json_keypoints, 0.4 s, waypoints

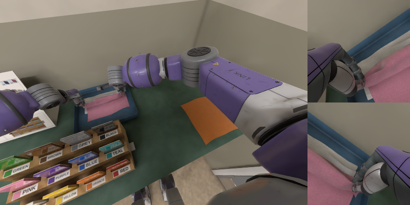R 582 70 78, 1 0 -100, 99 16 1, 0, tips 14 39 125, 20 52 126, 4 50 126, -13 47 122. L 547 278 75, 0 0 -100, -99 -16 0, 0, tips 16 -42 122, 20 -56 124, 4 -54 124, -12 -52 122. Base. Head -15 55. Camera 141 -19 541, 56 -15 -82, -26 -97 0
{"right": {"points": [581.6, 69.1, 197.7, 572.6, 68.1, 77.7, 592.4, 71.3, 77.8], "thumb": [14.3, 39.2, 125.3], "index": [20.1, 52.1, 126.1], "middle": [4.5, 49.8, 125.6], "ring": [-12.8, 47.0, 121.9]}, "left": {"points": [546.9, 278.6, 195.2, 537.2, 276.9, 75.2, 557.0, 280.0, 75.2], "thumb": [16.1, -42.1, 121.8], "index": [20.2, -55.8, 124.5], "middle": [3.9, -54.4, 123.8], "ring": [-12.4, -52.4, 121.8]}, "base": [0.0, 0.0, 0.000], "head": [-0.262, 0.958]}

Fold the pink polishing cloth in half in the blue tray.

{"right": {"points": [566.2, 66.2, 178.5, 557.1, 65.1, 58.5, 576.8, 68.3, 58.6], "thumb": [17.4, 59.9, 117.5], "index": [20.1, 40.2, 121.6], "middle": [4.8, 44.3, 123.2], "ring": [-12.8, 46.9, 121.9]}, "left": {"points": [528.3, 274.7, 178.5, 518.4, 272.9, 58.5, 538.2, 276.0, 58.5], "thumb": [17.1, -51.7, 118.0], "index": [19.9, -47.8, 121.4], "middle": [4.1, -52.5, 122.9], "ring": [-12.4, -52.3, 121.8]}, "head": [-0.260, 0.958]}
